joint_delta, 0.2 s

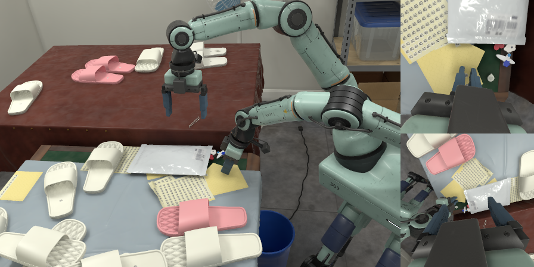R joints 16 8 -6 73 -9 80 -64, 346 -418 275, 8 6 -99, 64 -76 0, 94. L joints -59 73 7 65 -40 41 32, 232 -391 17, 20 -28 -94, -82 -58 0, 14. Torso joints 271. Camera 822 404 869, -43 -69 -58, -81 58 -8

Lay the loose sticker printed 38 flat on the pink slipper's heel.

R501503499496502501498500 L502513497495498493501500
